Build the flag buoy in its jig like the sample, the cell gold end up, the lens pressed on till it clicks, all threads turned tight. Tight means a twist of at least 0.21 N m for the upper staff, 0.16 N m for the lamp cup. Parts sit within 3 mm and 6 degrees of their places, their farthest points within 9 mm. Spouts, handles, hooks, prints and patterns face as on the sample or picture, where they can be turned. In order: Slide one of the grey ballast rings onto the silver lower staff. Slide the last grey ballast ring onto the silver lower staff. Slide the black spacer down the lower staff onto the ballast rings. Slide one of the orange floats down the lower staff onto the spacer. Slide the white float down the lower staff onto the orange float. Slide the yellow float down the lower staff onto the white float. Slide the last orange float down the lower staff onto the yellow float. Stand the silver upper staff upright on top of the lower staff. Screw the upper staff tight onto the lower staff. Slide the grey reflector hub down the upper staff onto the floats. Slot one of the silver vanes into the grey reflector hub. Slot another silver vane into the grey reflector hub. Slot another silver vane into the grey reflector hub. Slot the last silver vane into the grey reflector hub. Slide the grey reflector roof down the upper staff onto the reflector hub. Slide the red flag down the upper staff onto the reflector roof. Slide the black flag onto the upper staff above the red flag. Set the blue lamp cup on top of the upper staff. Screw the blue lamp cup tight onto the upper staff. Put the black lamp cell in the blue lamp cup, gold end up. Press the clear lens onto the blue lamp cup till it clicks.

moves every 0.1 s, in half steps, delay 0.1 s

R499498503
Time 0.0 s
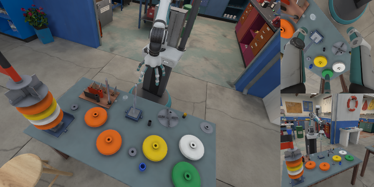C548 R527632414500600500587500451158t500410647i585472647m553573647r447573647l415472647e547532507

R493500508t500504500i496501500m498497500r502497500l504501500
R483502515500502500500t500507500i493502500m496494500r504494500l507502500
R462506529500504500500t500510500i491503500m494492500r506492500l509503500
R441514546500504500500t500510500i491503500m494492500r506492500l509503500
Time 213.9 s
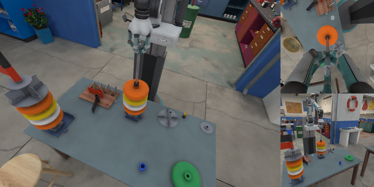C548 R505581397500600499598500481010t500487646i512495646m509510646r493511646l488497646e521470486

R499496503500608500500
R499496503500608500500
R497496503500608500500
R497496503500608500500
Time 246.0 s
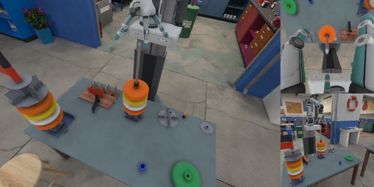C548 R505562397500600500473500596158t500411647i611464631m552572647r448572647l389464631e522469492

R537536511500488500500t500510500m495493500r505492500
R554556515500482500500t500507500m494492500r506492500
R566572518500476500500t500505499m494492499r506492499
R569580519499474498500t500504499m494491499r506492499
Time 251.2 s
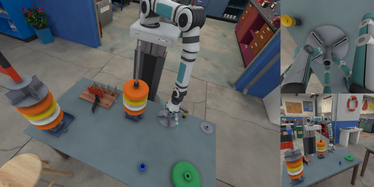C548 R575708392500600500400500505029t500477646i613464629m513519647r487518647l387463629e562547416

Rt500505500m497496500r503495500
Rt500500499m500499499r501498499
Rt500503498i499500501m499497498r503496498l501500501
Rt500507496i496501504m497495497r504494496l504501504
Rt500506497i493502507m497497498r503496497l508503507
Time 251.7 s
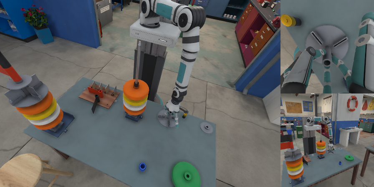C548 R575708392500600500400500505023t500481646i613464630m511515646r489516647l388463630e562547416

R499484503i493502506
R498466501i493502506l506502505
R493438499500502500500i495502504m498497498l506502505
R488414496500504500500l506502504
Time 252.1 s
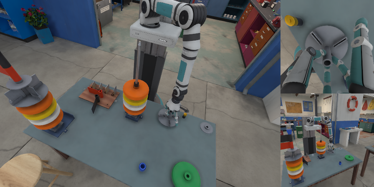C548 R575704392500600500400500505022t500481646i604466637m511516646r489516646l395466636e562544417

R484396498500504500500t500506497i497501502m498496497r503495497l503501502
R480390499500506500500m497495498r504494497l502501501
R478390500500506500500t500507496i498500501m497495497l504501502
R477390503500506500500i497501502l505501503
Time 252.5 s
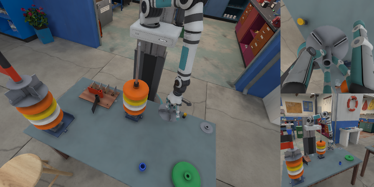C548 R571682391501600499400501509022t500481646i600468640m511515646r489516646l401468640e558525420

R476390505501506502500i497501502l505502503
R477392507501506502500i497501502r504493497l505502503
R477392507502506499500
R477392507502506499500
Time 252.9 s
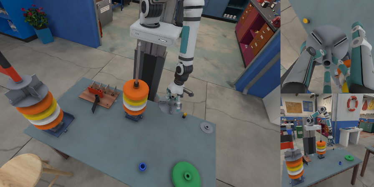C548 R567660392500600499401500513021t500481646i597468642m511515646r489515647l407470644e551506429

R475390508500506500500
R475390508501504502500
R475392508501506502500
R473392509500506500500
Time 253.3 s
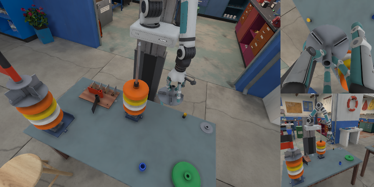C548 R561634393500600499402500518021t500481646i596469642m511515646r489515647l408470644e541486446

R473392509500506500500
R473392509500506500500
R473392509503506501500
R473392509503506501500
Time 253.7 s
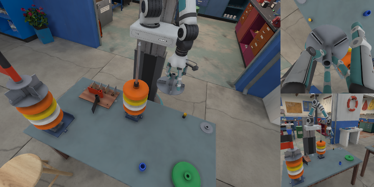C548 R556614395501600499402501521021t500481646i596469642m511515646r489515647l408470644e535478459

R473392509500506500500
R473392509500506500500
R475390508500506500500
R479390507501506502500m497496498l501500500
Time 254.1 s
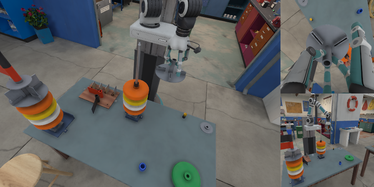C548 R550588396501600499403501526021t500481646i596469642m511515646r489515647l408470644e527471480

R478392509501506502500r503493495
R475392508500506500500
R469394509502506499500r503493496l502501501
R457398507502506499500
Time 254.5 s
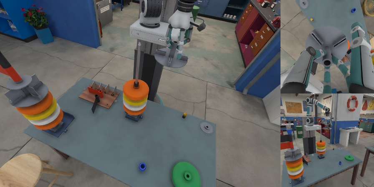C548 R545566398501600499405501530021t500481646i596469642m511515646r489515646l409471645e523469492

R442408507501506502500
R426422505501506502500
R410444503500506500500
R398466499500508500500
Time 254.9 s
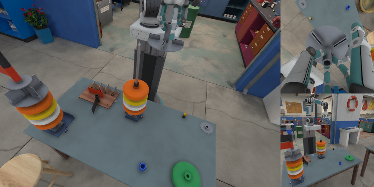C548 R530549399501600499406501535021t500481646i596469642m511515646r489515646l411471645e522469499

R396484495
R403494495501506502500
R420500494
R438500497
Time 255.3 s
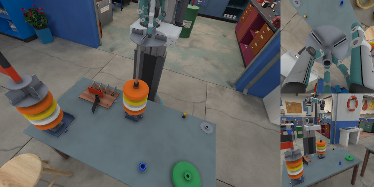C548 R512547397501600500408501539021t500481646i596469642m511515646r489515646l411471645e523469498

R461500499501502502500
R478498500
R490498502
R494498502
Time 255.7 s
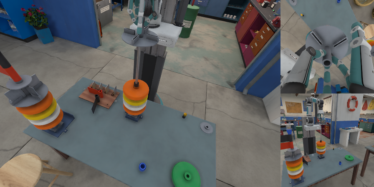C548 R505548397500600500408500540021t500481646i596469642m511515646r489515646l411471645e523469496

hold
hold
hold
R499508503497500499500
R497516503
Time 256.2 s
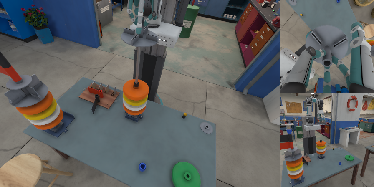C548 R505548397500600500408500540021t500481646i596469642m511515646r489515646l411471645e523469496

R497520503
R499522503498500501500
R499522503
R499522503
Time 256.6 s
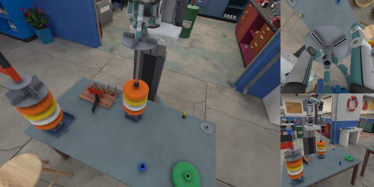C548 R505552397500600499408501540021t500481646i596469642m511515646r489515646l411471645e523469495

R497526503
R497532503
R499552503501500502500
R501566502502500506500
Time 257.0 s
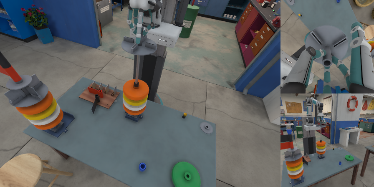C548 R504559397500600498408501540021t500481646i596469642m511515646r489515646l411471645e523469494

R501558502506500515500
R502540499510500524500
R504528498511500528500
R504528500512500530500
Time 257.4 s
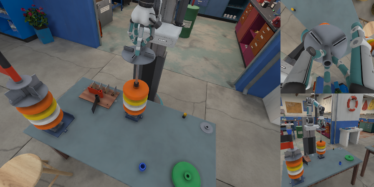C548 R505571396490599503409489539021t500482645i596469642m511515646r488515646l411471645e522469488

R503528501512500530500m498494497
R503528501510500530500t500506498r505492495
R503528501510500530500
R503530501512500530500
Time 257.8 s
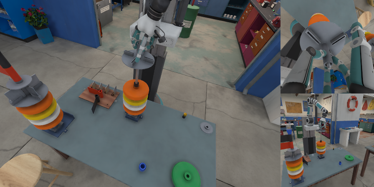C548 R505577396469594512413467538022t500483645i596469642m511516646r488516647l411471645e523470479

R503532501514500529500
R503538501513500527500t500505498m495496497r508490494
R501558502508500518500
R498580505t500503499m494496497r510491494
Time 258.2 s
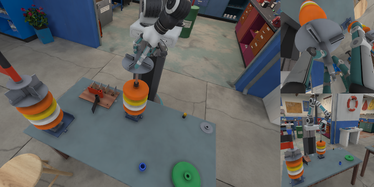C548 R506585396449584520423445533023t500484645i596469642m512516646r485517648l411471645e527475464

R498590505
R498590505r512491492
R498588505
R498584505t500502499m493495496r513491492
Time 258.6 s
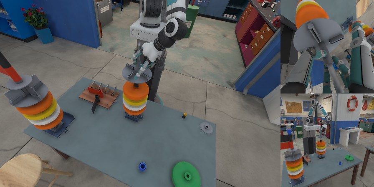C548 R506604396448583521424444533023t500484645i596469642m512516647r485517648l411471645e529480452

R498568505r513492493
R498550505
R497530503
R497514503m492496496r513491492
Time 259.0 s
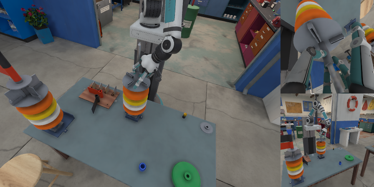C548 R506618396448583521424444533024t500483644i596469642m512516647r486517648l411471645e530485444

R497504503
Rt500502500m491496496r512492493
hold
R497502503
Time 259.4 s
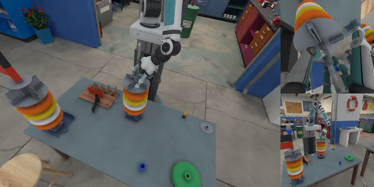C548 R506619396448583520424444533024t500484644i596469642m512517647r486518648l411471645e530486444

hold
R498500505501500502500
Rm490496495
hold
R497500503
R497500503502496499500
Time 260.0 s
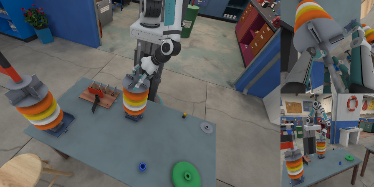C548 R506619396447583520424444533024t500484644i596469642m512517647r486518648l411471645e530486444

R498500505500492500500
R498500505501488502500
R498500505501484502500
R500500504500484500500
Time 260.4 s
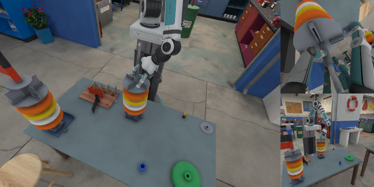C548 R506619396446582517422443528024t500484645i596469642m511518647r486518648l411471645e530485445

R498500505500484500500
R498500505500484500500
R498500505501484502500
R498500505501484502500
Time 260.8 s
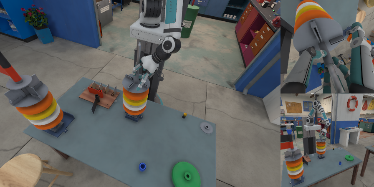C548 R506619396445583511419444519024t500483645i596469642m511518647r486517647l411471645e531484447

R500500504500484500500
R498500505500488500500
R497500503500492500500m491494495r513493494
hold
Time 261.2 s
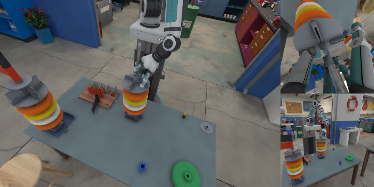C548 R506619396444583505418444510024t500483645i596469642m511518647r486517647l411471645e531482449

hold
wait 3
R497500503501496502500
R498500505501492502500
R498500505500490500500
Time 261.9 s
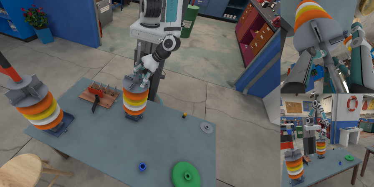C548 R506619396444583504418444509024t500483645i596469642m511518647r486517647l411471645e531482449

R497500503500490500500
R497500503
R497500503500496500500
R497500503
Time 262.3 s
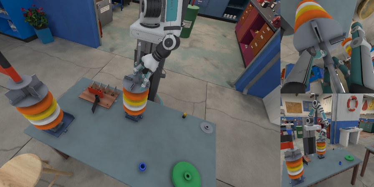C548 R506619396444583501417444504024t500483645i596469642m511518647r486517647l411471645e531482450

Rt500501499m493495496r509494495
Rt500501500m497498499r504498499
Rt500499500m500501500r500501500
Rm500501500r500501500
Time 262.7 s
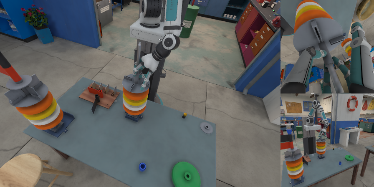C548 R506619396444583500417444503025t500483645i596469642m512518647r485518648l411471645e531481451

R497498503t500499500
R497490503t500499500m500501499r500501499
R499478503t500496500m502503499r499503499
R505460502t500492500i505498496m505506499r497505499l492497496
R516450502t500487501i509497493m506507500r496507500l487496492
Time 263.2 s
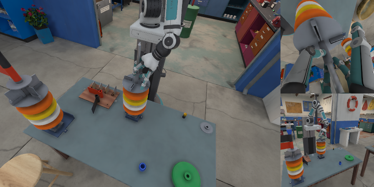C548 R506617396444583500417444503030t500480645i596469642m513520646r484519647l411471645e531481452

R538460502i510497493m505505500r497506500l484494489
R556478500i511497491l485495489
R556488500i508498493
R543492499l493498495
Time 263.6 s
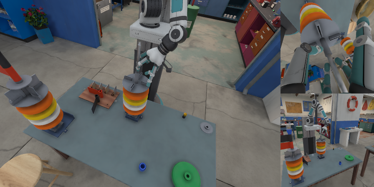C548 R515609396444583500418444503049t500467646i609465633m518527646r481526647l392465633e534478458

R526496500
R512498504i506498494
R506498504l499500499
R503498503l498499498
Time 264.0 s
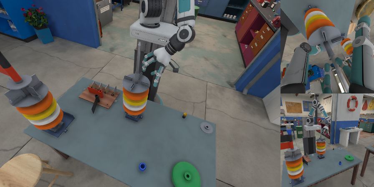C548 R520609396443582500418443503050t500467646i609465633m519527646r481527647l389464631e535478458

R501498502i504498496
hold
hold
R501486508t500501501i502499498m500499501r502498500
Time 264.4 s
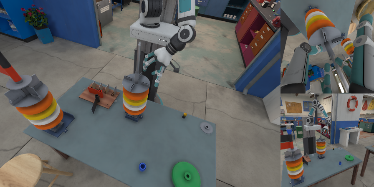C548 R521609396444583500417444503050t500467646i611464631m519527646r481527647l387463629e535478458

R504468516501500497500t500504501m498496501r504495500
R506442530501502493500t500508500m496494500r505493500
R507420543502504490500t500510500m494492500r506491500
R500404548504504490500t500511500m493491500r504495500
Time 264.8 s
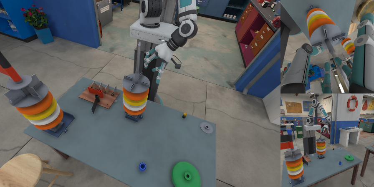C548 R522602399445584501416445503041t500471647i611463631m517524647r484523647l387463629e533475464

R488400548504506490500t500506500m497495500r504495500
R467402542504506490500t500505499m497495499r503496499
R449406534505506487500t500505498i501500499m497496498r503495498l501500501
R429416521505506487500t500502500m499498500r501498500l500501500
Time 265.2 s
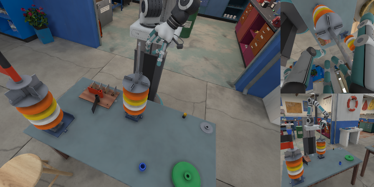C548 R520582408453588504412452504023t500481647i611463631m512516647r489516647l387463629e525470486

R412430513506506489500t500502499m498498499r502498499
R398452510506506489500t500508496i499500501m495494496r505494496l502501502
R393474514504506488500t500499500i503499497m500500501r500501500l497499497
R393502529504506488500t500497502m501502502r498502502l497498497
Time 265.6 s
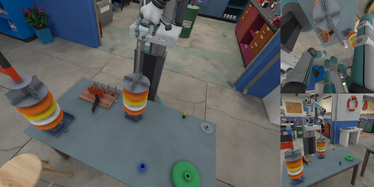C548 R500567412463592510408463507010t500488644i610464632m508511644r492511644l390465632e523469500

R400526541502506490500i503499497m502503502
R411550552502506490500r499501501
R424564557502504490500
R437578556502504490500
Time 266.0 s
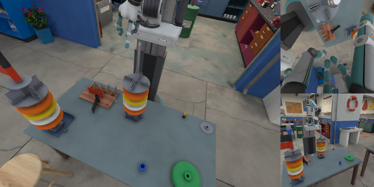C548 R482572420471595513405470510018t500483647i611464631m510514647r490514647l387463629e524469500

R448588552503504492500
R456594544503504492500
R461598538501504493500
R465602532501502493500
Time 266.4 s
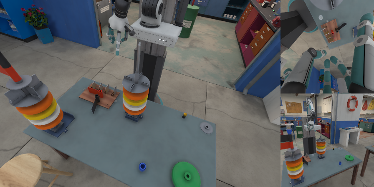C548 R471590430479596516404477512018t500483647i611464631m510514647r490514647l387463629e522469493

R470606527501502491500
R474608521501504491500
R476608516501504493500
R479608513500502494500
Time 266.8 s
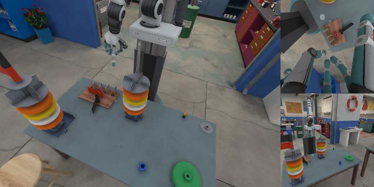C548 R465613436486597518402483514018t500483647i611464631m510514647r490514647l387463629e510472477

R484608513500502494500
R484608513500504494500
R486610514501504493500
R486610514501502493500
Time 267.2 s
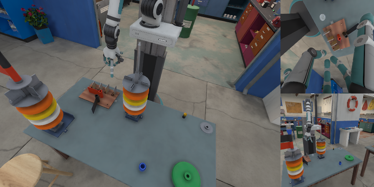C548 R461636439491598519402488517018t500483647i611464631m510514647r490514647l387463629e493482459

R488608514499502492500
R490608513499504492500
R491608515500504494500
R494608511500502494500
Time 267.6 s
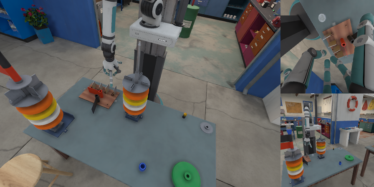C548 R458660441498598520402494519018t500483647i611464631m510514647r490514647l387463629e476500446

R495602509500502494500
R497586508500502494500
R499566507500502496500
R500544504
